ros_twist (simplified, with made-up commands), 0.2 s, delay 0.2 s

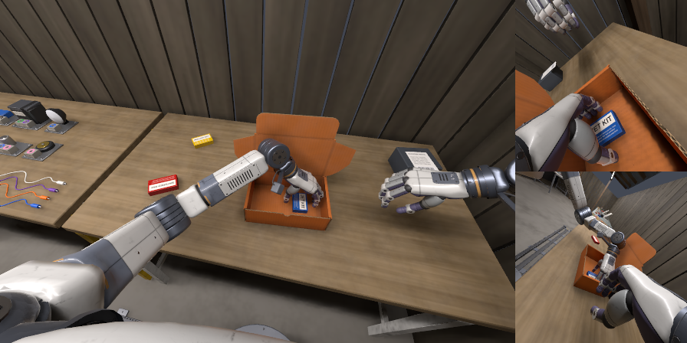R 454 -274 162, 5 26 -97, 20 95 26, 26, tips 15 26 124, 21 68 125, 4 68 125, -13 68 122, -28 70 109. L 527 -64 21, 0 0 -100, -5 100 0, 79, tips 15 0 125, 21 -93 126, 4 -93 126, -13 -93 122, -27 -94 107. Base. Camera 128 13 591, 66 11 -74, 17 -99 0

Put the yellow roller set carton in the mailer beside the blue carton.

right_twist: {linear: {x: 0.000, y: 0.000, z: 0.000}, angular: {x: 0.00, y: 0.00, z: 0.00}}
right_gripper: {position: 0.026}
right_thumb: {thumb_x: 0.000, thumb_y: 0.000, thumb_z: 0.000}
right_index: {index_x: 0.000, index_y: 0.000, index_z: 0.000}
right_middle: {middle_x: 0.000, middle_y: 0.000, middle_z: 0.000}
right_ring: {ring_x: 0.000, ring_y: 0.000, ring_z: 0.000}
right_little: {little_x: 0.000, little_y: 0.000, little_z: 0.000}
left_twist: {linear: {x: -0.008, y: -0.001, z: 0.109}, angular: {x: 0.00, y: 0.00, z: 0.00}}
left_gripper: {position: 0.080}
left_thumb: {thumb_x: 0.000, thumb_y: 0.000, thumb_z: 0.000}
left_index: {index_x: 0.000, index_y: 0.000, index_z: 0.000}
left_middle: {middle_x: 0.000, middle_y: 0.000, middle_z: 0.000}
left_ring: {ring_x: 0.000, ring_y: 0.000, ring_z: 0.000}
left_little: {little_x: 0.000, little_y: 0.000, little_z: 0.000}
cmd_vel: {linear: {x: 0.000, y: 0.000}, angular: {z: 0.00}}
